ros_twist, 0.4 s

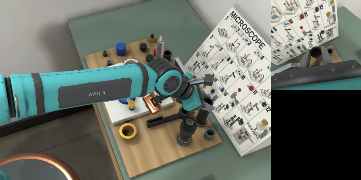R 776 134 144, 70 -2 -71, -3 -100 0, 32. Camera 488 -284 864, 8 57 -82, 99 -14 -1

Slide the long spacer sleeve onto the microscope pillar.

twist: {linear: {x: -0.055, y: 0.067, z: 0.208}, angular: {x: -0.01, y: -0.01, z: 0.12}}
gripper: {position: 0.023}
